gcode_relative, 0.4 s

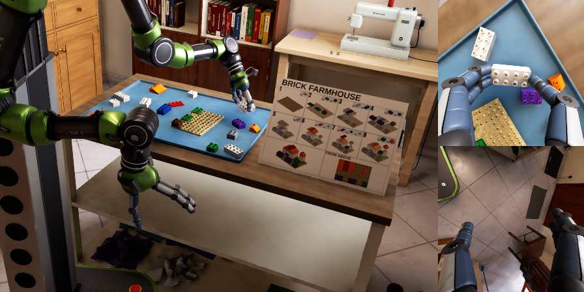R 308 -226 122, 52 -2 -86, 86 -3 52, 126, tips 0 -75 146, 12 74 147, -12 74 147. L 500 582 70, 24 22 -95, 52 -85 -6, 57, tips 0 36 144, 12 -38 147, -12 -38 146. Base. Camera 440 -1108 817, -1 87 -49, 100 5 7

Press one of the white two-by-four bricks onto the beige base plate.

T2 G91 G1 X-27.7 Y-3.3 Z1.5 A8.7 B10.1 C-34.0 S42.5
